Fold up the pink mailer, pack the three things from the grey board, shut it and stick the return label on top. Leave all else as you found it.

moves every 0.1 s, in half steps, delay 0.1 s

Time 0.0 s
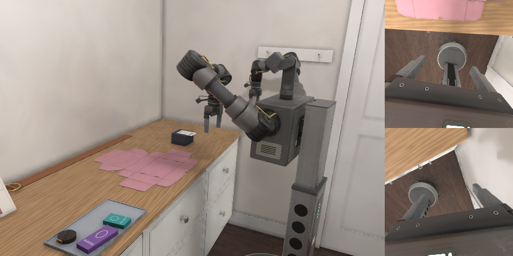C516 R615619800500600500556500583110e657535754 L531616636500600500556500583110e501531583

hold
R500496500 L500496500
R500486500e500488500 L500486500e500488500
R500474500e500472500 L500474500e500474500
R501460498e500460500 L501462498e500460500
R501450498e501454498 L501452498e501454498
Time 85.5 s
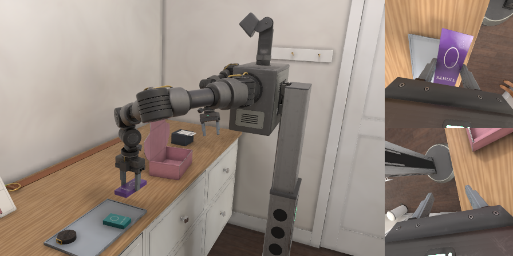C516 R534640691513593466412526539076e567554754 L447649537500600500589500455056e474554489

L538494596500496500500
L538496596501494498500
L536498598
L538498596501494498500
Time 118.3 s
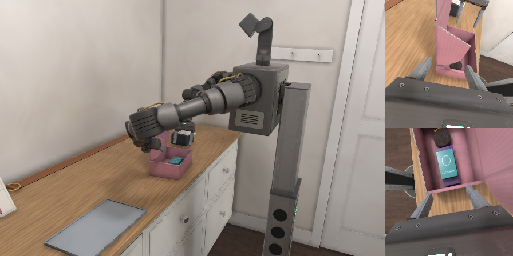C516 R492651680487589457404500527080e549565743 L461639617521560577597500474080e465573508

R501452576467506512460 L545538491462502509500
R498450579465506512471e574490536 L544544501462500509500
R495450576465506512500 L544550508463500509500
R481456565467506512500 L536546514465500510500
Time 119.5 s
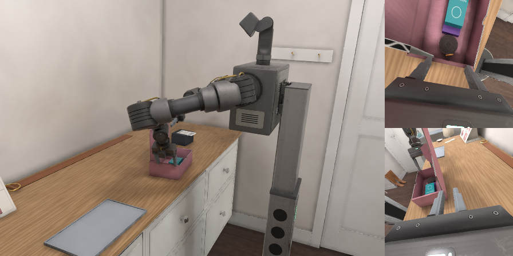C516 R469634709466537413407500536022e550575741 L476658618512590541597499474079e458574532

R476518444498484499500 L501514498
R488512465500490500500
R494504486
hold
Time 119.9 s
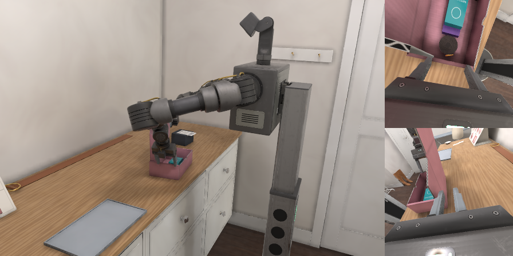C516 R464637699475534409404500527022e538578730 L476658618512590542597499474079e458574532

hold
hold
hold
hold
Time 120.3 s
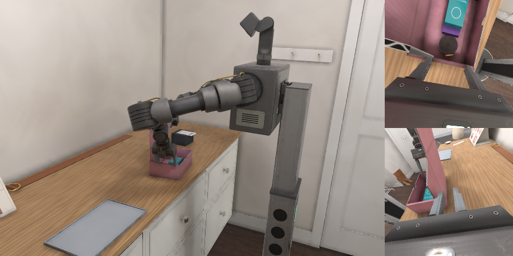C516 R463637698475534409404500527022e538578730 L476658618512590542597499474079e458574532

R496502501
hold
hold
hold
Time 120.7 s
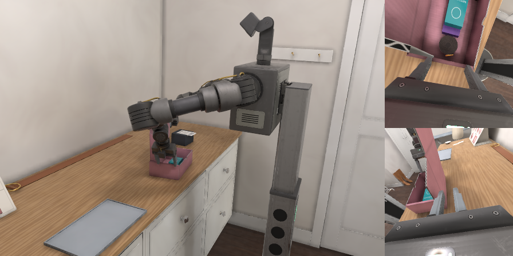C516 R463637698475534409404499527022e538578730 L476658618512590542597499474079e458574532

R516502495500500500515
R535502488500500500527
R542500480
R537500470501500498518
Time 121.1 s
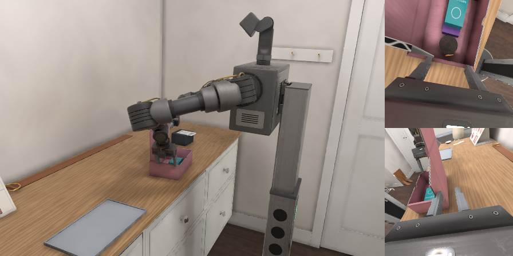C516 R466637697475534409404499527037e542578734 L476658618512590542597499474079e458574532

R527500456
R520500443500500500503
R508500437
R497500436498500499494
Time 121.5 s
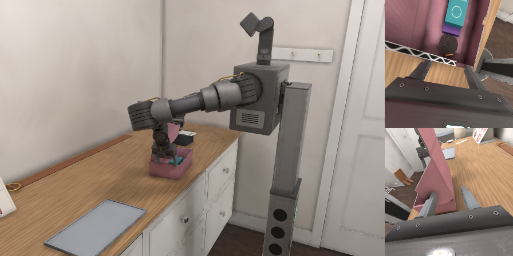C516 R473637689475535410404500527057e551580740 L476658618512590541596499474079e458574532

R488500439
R484500446500500500479
R479502453
R475502460500500500483
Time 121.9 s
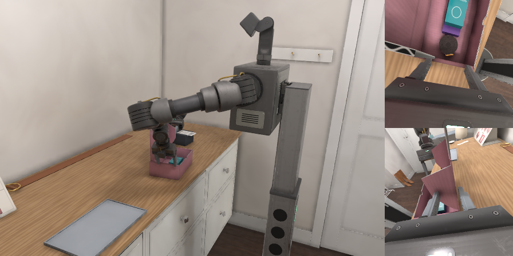C516 R472637677475534410404500527038e551583738 L476658618512590542597499474079e458574532

R472502468
R476500476500500500485
R477500486
R481502494
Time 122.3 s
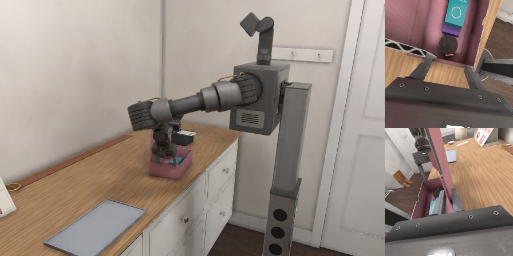C516 R467637671475534410404499527010e546585734 L476658618512590542597499474079e458574532

R487502496
R491504495500502500516
R494504498500502500500
R496504501500502500534
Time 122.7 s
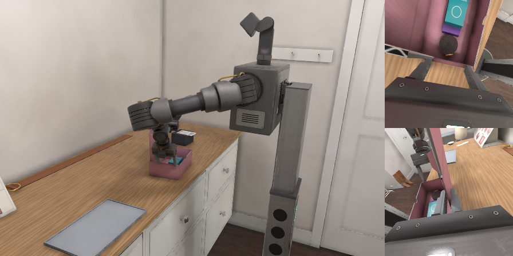C516 R465637670475534409404500526010e544584733 L476658618511590541597499475079e458574532

R507502511
R523502520500500500525
R530502537
R530500550501500498500e530484531
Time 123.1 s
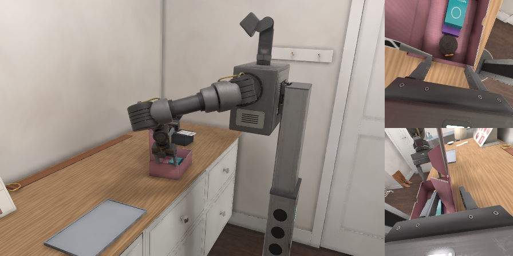C516 R466637671474534410404499527051e546585734 L476658618512590542597499475079e458574532

R529496560508500496500e529470534 Le498500508
R525488559514500496482e524458535
R516468554521500494500
R508446547525500489500
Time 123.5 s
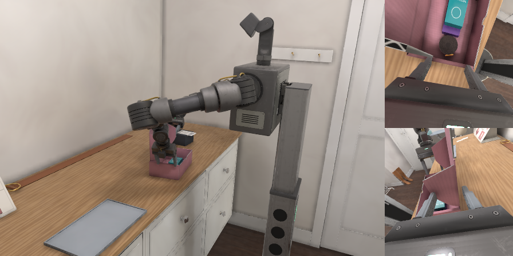C516 R473636682475539411404500527060e552579741 L476658618511590542597499475079e458574532

R493424534526500490500
R485416520526498490500
R480414510526498490500
R477414507524498491500
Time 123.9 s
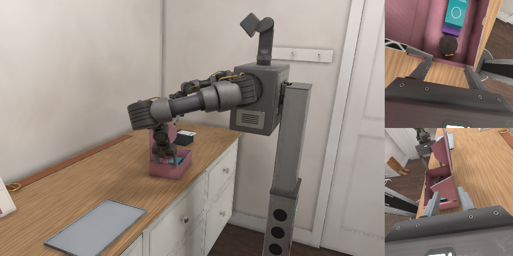C516 R474624689477553419404501528044e552564745 L476658618511590542597499475079e458573532

R479424506521500492500
R483438507517500493500
R490466505
R495488503
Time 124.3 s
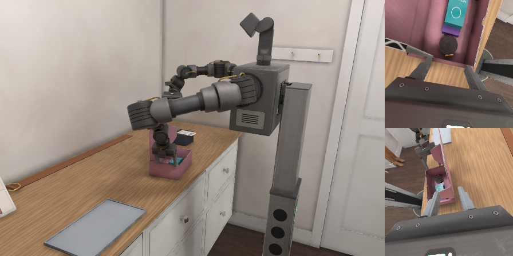C516 R470606691482568429404503527044e547548743 L476658618512590542597499475079e458573532

hold
hold
R490502474500500500486
R480506445
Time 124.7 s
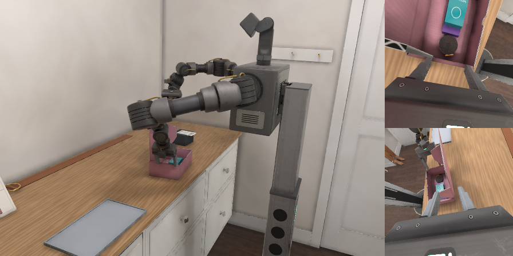C516 R469605691482569430404503527044e546547742 L476658618511590542597499475079e458573532

R473508420501498498500
R471508415501498498486e458504466
R470508411
R472510416
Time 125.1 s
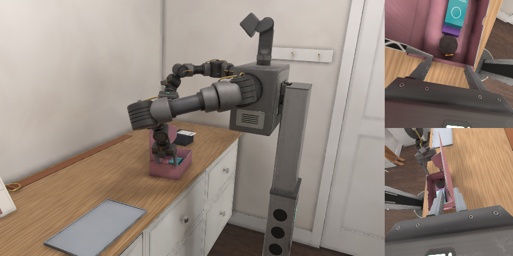C516 R465606677484569430404504526017e539549737 L476658618512590542597499475079e458573532

R478510430
R485508449499500502484
R497506472500500506500
R506504489502500513500
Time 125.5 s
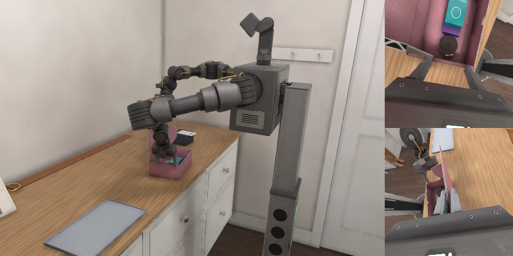C516 R461607663484570430404504526010e533551731 L476658618512590542597499475079e458573532

R513506492505500523500
R518508491509500532500
R520508492509500537500
R518510491509500538500
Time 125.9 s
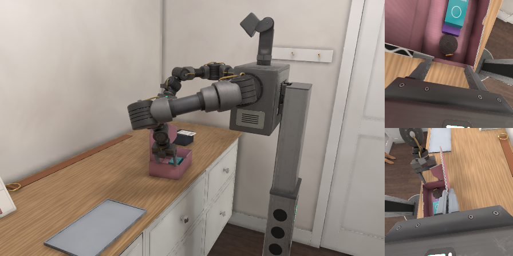C516 R463607661475569432404491526002e538553736 L476658618511590541597499475079e458573532

R513510494508500534500
R508510494507500532500
R504510495507500530500
R504512495507500530500e526520517
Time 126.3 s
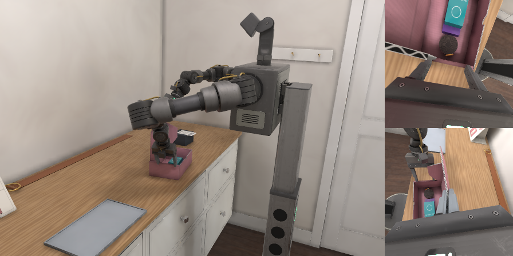C516 R467608660457565437410464525002e545557742 L476658618511590541597499475079e458573532

R504512495506500527500
R506512496505500529500
R504514493509500532500
R504516493509500537500
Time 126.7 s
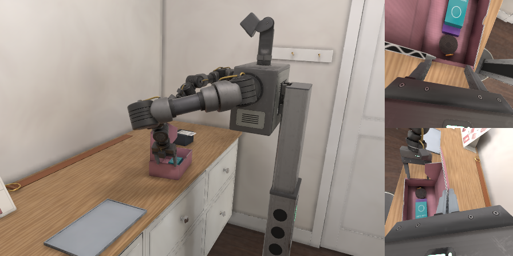C516 R469609659447560440417449522002e550561745 L476658618511590542597499475079e458573532

R506516494509500538500
R506518494509500538500
R504518495509500537500
R499518496507500536500
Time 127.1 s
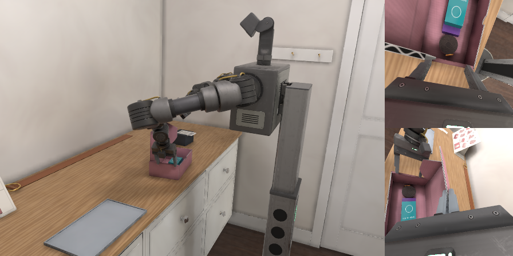C516 R471611659432548444433427518002e557571747 L476658618511590542597499475079e458573532

R499520496509500537500
R499520496509500538500
R499520496509500537500e530564486
R499520496509500537500
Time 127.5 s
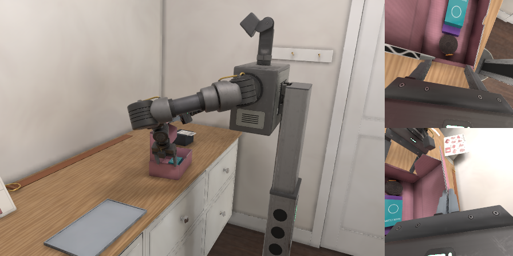C516 R472613658421530447458410511002e565585746 L476658618511590541597499475079e458573532

R499520496509500537500
R499520496509500537500
R497520495509500537500
R495520496509500537500
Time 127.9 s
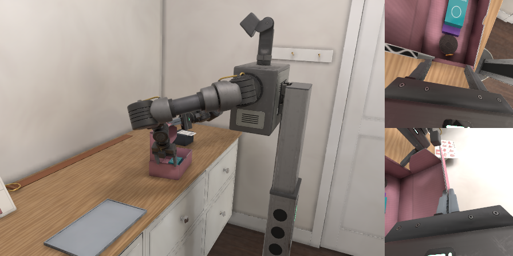C516 R473617658415512448484401504002e571597743 L476658618511590541597499475079e458573532

R495520496509500537500
R495520496509502538500
R495520496509502537500
R495518496509502532512
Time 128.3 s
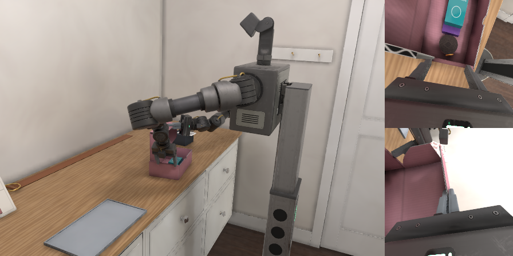C516 R473619658415495448507400498002e573606737 L476658618511590541597499475079e458573532

R495508496502502507500e494508492
R497496497494502479524
R503486503490500465500
R513488506489500463500
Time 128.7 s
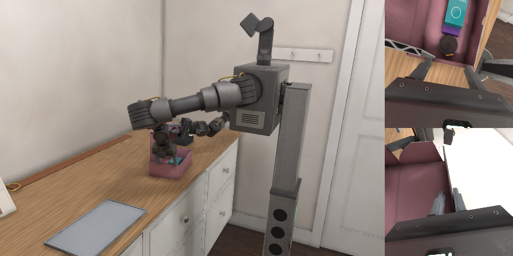C516 R473621658415487449517402495027e573608735 L476658618511590542597500475079e458573532

R516486509491500463500
R516486509491500463513
R516480509491500463500
R518476510491500463500
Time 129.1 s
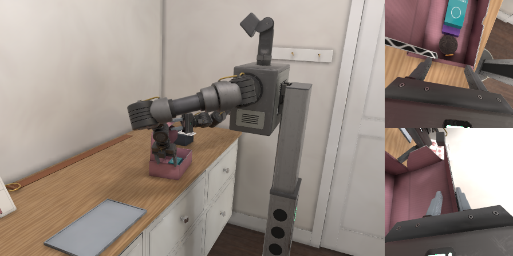C516 R476618659414506449491400503040e574600742 L476658618511590542597500475079e458573532

R520472511489498463500
R520472511489500463522e487420534
R508474507491502462500e472416527
R495476503493502462500
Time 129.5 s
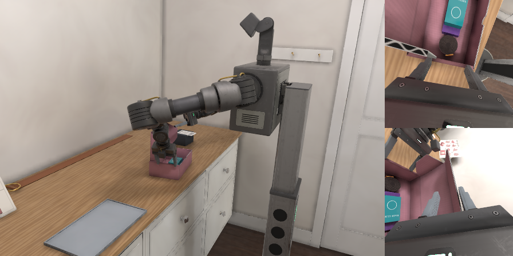C516 R480612661418524448466407510053e573587749 L476658618511590542597500475079e458573532

R487476500493502462500
R487474502494504460500
R487478502494504460500
R487480502494504460500
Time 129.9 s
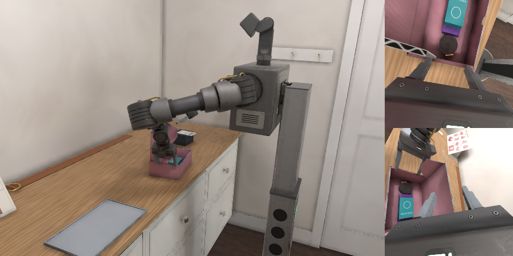C516 R479608661425540448446417515062e565570751 L476658618511590542597500475079e458573532

R485486500492504460500
R485490501494504460500
R483494501494502460500
R483496501494502460500
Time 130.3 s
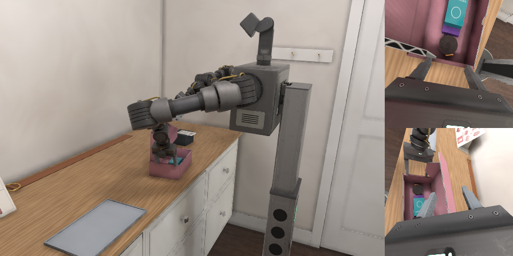C516 R477604661438559448424439521062e556556748 L476658618511590542597500475079e458573532

R481500500494502460500e457452471 Le501506504
R482502498496502461500
R482504498496502461500
R482506498494502460500
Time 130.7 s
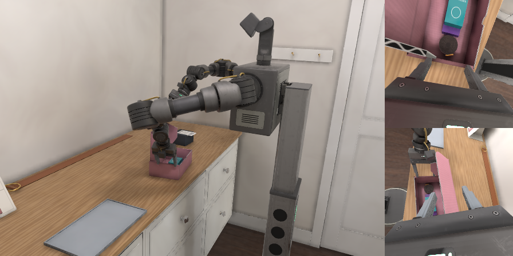C516 R473603661456571446410463524062e547547743 L476658618511590542597500475079e458573532

R481510500494502460500
R480512502496500461500
R480516502495500463500
R479518500496500461500
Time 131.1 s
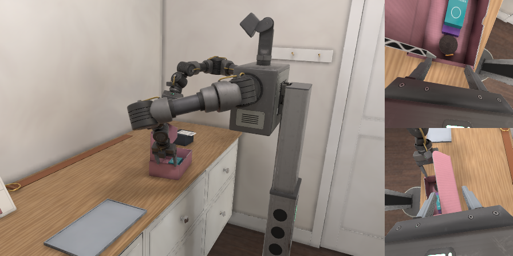C516 R470605661476579443404490526062e538543735 L476658618511590542597500475079e458573532

R481522500496500461500
R479522502496498461500
R479524502496498461500
R479522500496500465500
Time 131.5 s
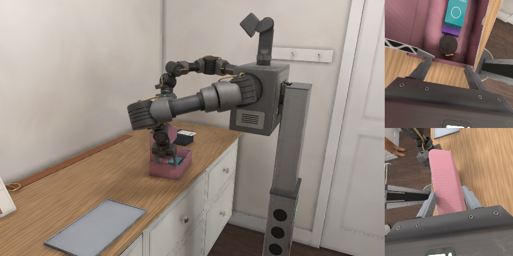C516 R467608661499580440405518525062e527542723 L476658618511590542597500475079e458573532

R485514500498500479500
hold
hold
hold
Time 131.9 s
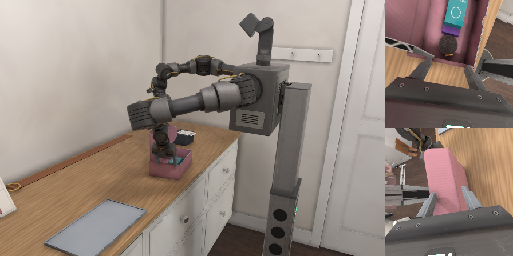C516 R464611660513578438409534525062e519541710 L476658618511590542597500474079e458573532

hold
hold
R497502501
hold
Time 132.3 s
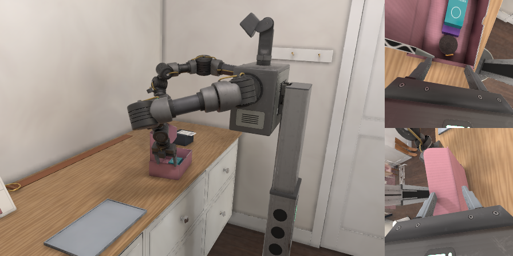C516 R464611661513578439409534525062e519541710 L476658618511590542597500474079e458573532

hold
R506520502499500496497
R512536502498500493500
R515544499
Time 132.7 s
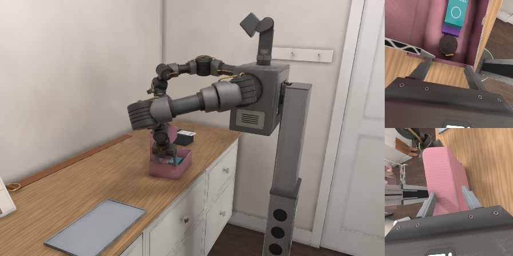C516 R465613661514577438410536524059e519542710 L476658618511590542597500474079e458573532

R515540499501500496495
R517538499509496492500
R516536501516492488500
R517528499517494499500
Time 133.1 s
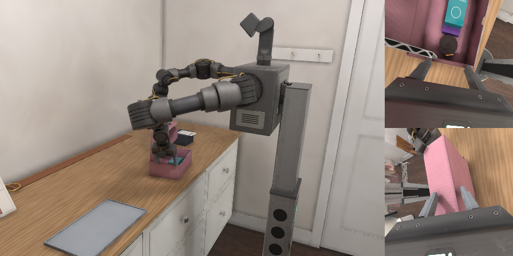C516 R469621660519578441411539524055e518547710 L476658618511590542597500474079e458573532

R518518497513498513500
R521510498507500519500
R524510497506500521500
R529516495508500528500e543510568
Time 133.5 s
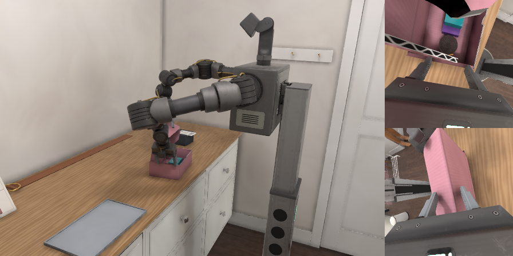C516 R473624659514584447408531525054e520547714 L476658618511590542597500474079e458573532

R535520490510500535500
R539524489511500539500
R539528489511500539500
R537532491511500539500
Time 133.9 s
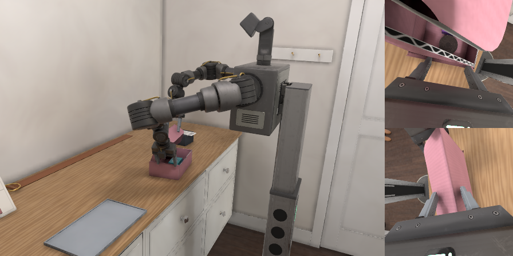C516 R480627657492588454404506527054e530550727 L476658618511590542597500474079e458573532

R534532492509500537500
R528528492507500530500
R519524493507500523500
R514522496506498521497
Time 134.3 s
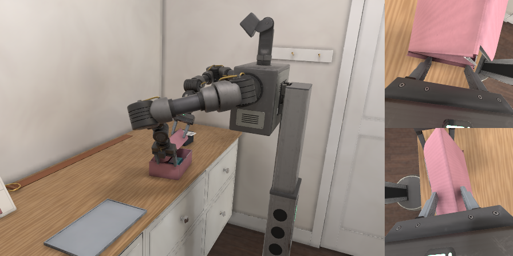C516 R487633655471587459405481527055e537556735 L476658618511590542597500474079e458573532

R514522496506498521500
R511522497506500521500
R511524497506500521500
R511524497506500521500e517536507
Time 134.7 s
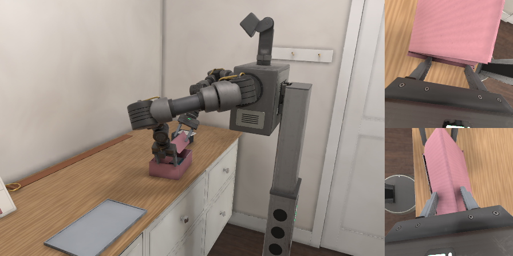C516 R490636655459583463409466525053e540562737 L476658618511590542597500474079e458573532

R509524497505500523496e520540509
R505522497505500523500
R503520499507500525500
R500518500507500525500
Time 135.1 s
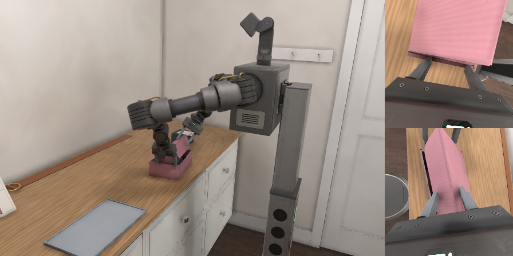C516 R492641654446577466416451523050e544570738 L476658618511590542597500474079e458573532

R500518500507500525496
R498516499506500527500
R498516499507500530496
R500520500507500523500
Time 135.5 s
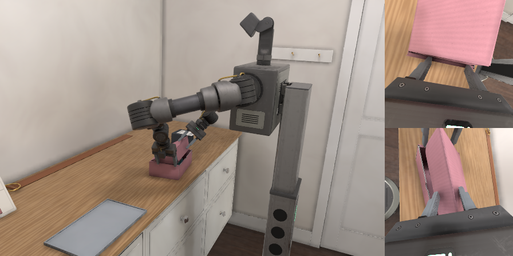C516 R493644653433567469426436521045e553584740 L476658618511590542597500474079e458573532

R504524501505500516500
R506526502501500504500
R508530501497500495513
R512534495493500481500
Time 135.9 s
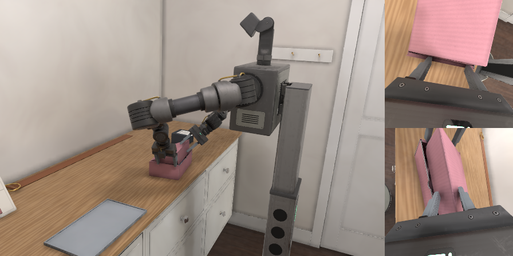C516 R495648653428563471431430519044e565598739 L476658618511590542597500474079e458573532

R516540495491500470513
R516540497491500463500e437446494
R513540498491500462500
R509536499493500468500
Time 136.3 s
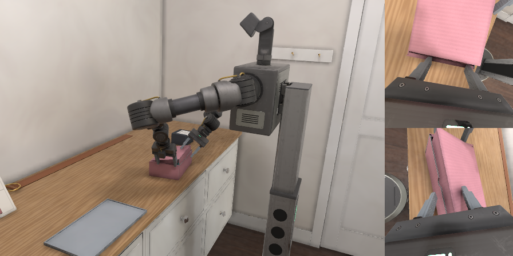C516 R498655652441574467419445522060e558592739 L476658618511590542597500474079e458573532

R504532501495500477500
R501524503498500487500
R499514502
hold
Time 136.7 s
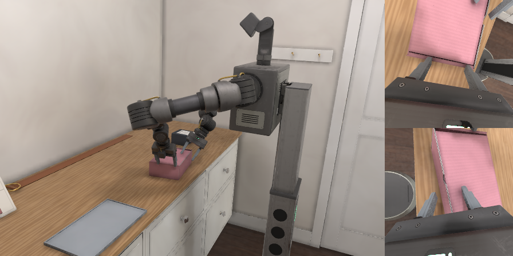C516 R499660652451580465413457524060e552588737 L476658618511590542597500474079e458573532

hold
R505478504503502505500
R514450509508506513466 L502508501497500501460
R525440533512508523500 L502482501497500501460
